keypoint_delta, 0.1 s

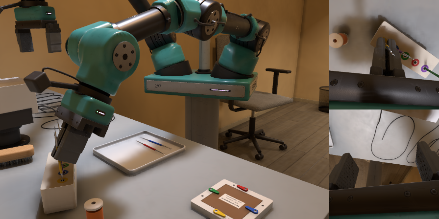R -339 40 755, 0 100 0, -91 0 41, 94. L -172 198 421, -40 85 -34, -66 -1 75, 3. Camera 293, -1 28 96, 100 2 0

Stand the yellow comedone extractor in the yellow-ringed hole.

L500505500503500497497500503
